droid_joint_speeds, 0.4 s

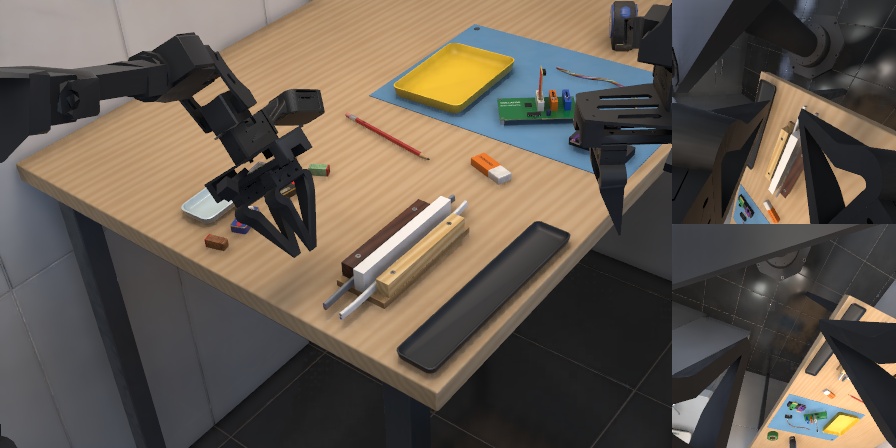R joints 61 22 61 2 96 61, 279 -55 243, -2 2 -100, 0 100 2, 66. L joints 14 26 89 35 86 -31, 419 260 120, -41 -48 -78, 45 63 -63, 29. Camera -329 148 711, 79 8 -60, 4 -100 -8

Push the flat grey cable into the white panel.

[0.00, 0.00, 0.00, 0.00, 0.00, 0.00, 0.00, 0.09, -0.35, 0.19, -0.28, -0.11, 0.16, 0.57]
